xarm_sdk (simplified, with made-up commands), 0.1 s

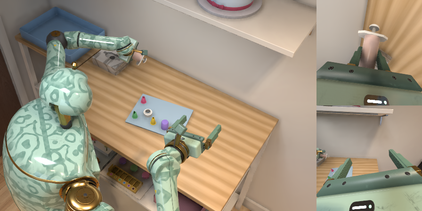R 476 -178 463, 80 59 -11, 60 -76 26, 110. L 478 568 148, 35 55 -76, -61 -48 -63, 41. Base. Camera 87 -813 1345, 24 63 -74, 94 -33 3
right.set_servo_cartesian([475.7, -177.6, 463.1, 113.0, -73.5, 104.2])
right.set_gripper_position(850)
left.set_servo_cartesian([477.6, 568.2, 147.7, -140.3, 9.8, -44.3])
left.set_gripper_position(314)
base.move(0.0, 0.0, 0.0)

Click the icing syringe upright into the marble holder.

right.set_servo_cartesian([475.9, -177.9, 462.9, 112.9, -73.5, 104.2])
left.set_servo_cartesian([457.6, 601.8, 146.6, -140.6, 21.9, -63.5])
left.set_gripper_position(242)
base.move(-0.2, 0.1, 0.0)
